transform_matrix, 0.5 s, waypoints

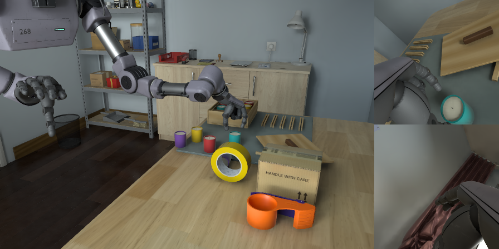R 475 -245 296, 80 -29 -53, 53 -7 84, 96, tips 15 -12 123, 26 105 124, 5 106 125, -16 106 122, -40 102 103. L 598 399 89, 0 0 -100, -42 -91 0, 34, tips 14 -12 124, 24 -81 126, 5 -43 74, -11 -40 66, -27 -38 60. Base. Camera 1071 -591 496, -54 77 -35, 82 57 -2
right matrix: 0.285 0.533 0.797 0.475 0.954 -0.074 -0.291 -0.245 -0.096 0.843 -0.529 0.296; gripper: 0.096; thumb: 0.015 -0.012 0.123; index: 0.026 0.105 0.124; middle: 0.005 0.106 0.125; ring: -0.016 0.106 0.122; little: -0.040 0.102 0.103
left matrix: 0.909 -0.416 -0.004 0.598 -0.416 -0.909 -0.002 0.399 -0.003 0.003 -1.000 0.089; gripper: 0.034; thumb: 0.014 -0.012 0.124; index: 0.024 -0.081 0.126; middle: 0.005 -0.043 0.074; ring: -0.011 -0.040 0.066; little: -0.027 -0.038 0.060
base: 0.000 0.000 0.000

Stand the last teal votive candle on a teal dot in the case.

right matrix: 0.283 0.533 0.797 0.475 0.954 -0.075 -0.289 -0.245 -0.095 0.843 -0.530 0.296
left matrix: 0.909 -0.417 -0.003 0.602 -0.417 -0.909 -0.003 0.394 -0.002 0.004 -1.000 0.086; gripper: 0.035; index: 0.023 -0.081 0.126
